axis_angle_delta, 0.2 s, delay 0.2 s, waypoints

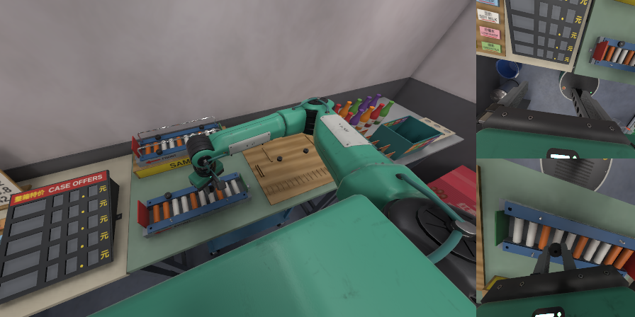R 442 -45 943, 0 0 -100, -44 90 0, 23. L 352 414 1173, 0 0 -100, 0 -100 0, 110. Base. Head -22 50. Camera 126 -27 1476, 59 -24 -77, -37 -93 0

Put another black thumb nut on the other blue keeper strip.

right position: -2.0 8.4 0.0; rotation: 0.00 0.00 1.00 23.1; gripper: 1.5
left position: 0.0 0.0 0.0; rotation: 0.29 -0.96 0.02 0.1
base: 0.0 0.0 0.0
head: 0.1 0.0
